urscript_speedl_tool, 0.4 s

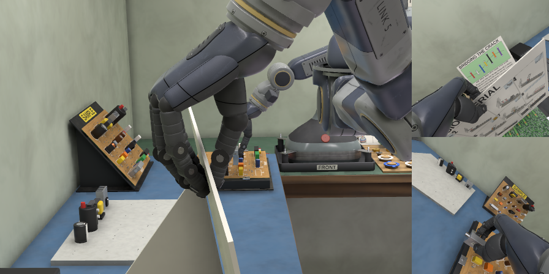R 69 413 1613, -5 100 0, -100 -5 6, 8, tips 15 35 124, 24 58 125, 6 58 125, -10 42 56, -22 42 51. L -5 154 520, 6 99 8, 100 -5 -7, 0, tips 16 -39 124, 21 -52 125, 6 -50 124, -12 -48 121, -28 -50 109. Base. Camera 531, -1 22 97, 100 3 0

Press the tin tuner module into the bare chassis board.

speedl(in_tool([-0.132, -0.131, 0.048, 0.00, 0.00, 0.00]), a=5) # right
rq_move(255) # right
set_thumb([0.000, 0.000, 0.000]) # right
set_index([0.000, 0.000, 0.000]) # right
set_middle([0.000, 0.000, 0.000]) # right
set_ring([0.000, 0.000, 0.000]) # right
set_little([0.000, 0.000, 0.000]) # right
speedl(in_tool([0.001, 0.001, 0.000, 0.00, 0.00, 0.00]), a=5) # left
rq_move(255) # left
set_thumb([0.000, 0.000, 0.000]) # left
set_index([0.000, 0.000, 0.000]) # left
set_middle([0.000, 0.000, 0.000]) # left
set_ring([0.000, 0.000, 0.000]) # left
set_little([0.000, 0.000, 0.000]) # left
set_base([0.000, 0.000, 0.000])
